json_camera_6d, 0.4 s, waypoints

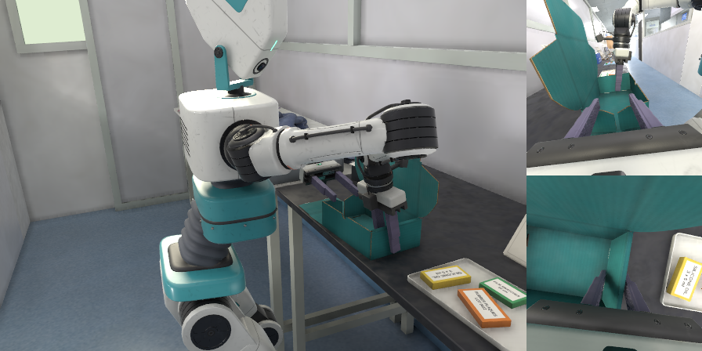R 321 174 1135, 24 89 39, 41 27 -87, 39. L 241 55 1314, 41 46 -79, -91 18 -37, 70. Base. Camera 575, -5 -94 -32
{"right": {"position": [0.321, 0.174, 1.135], "rotation": [0.878, -0.370, 0.303, 0.415, 0.273, -0.868], "gripper": 0.039}, "left": {"position": [0.241, 0.055, 1.314], "rotation": [0.028, -0.871, -0.490, -0.913, 0.177, -0.367], "gripper": 0.070}, "base": [0.000, 0.000, 0.000]}

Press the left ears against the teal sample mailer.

{"right": {"position": [0.324, 0.174, 1.130], "rotation": [0.878, -0.371, 0.302, 0.415, 0.273, -0.868], "gripper": 0.019}, "left": {"position": [0.241, 0.059, 1.316], "rotation": [0.031, -0.867, -0.498, -0.918, 0.172, -0.357], "gripper": 0.070}, "base": [0.000, 0.000, 0.000]}
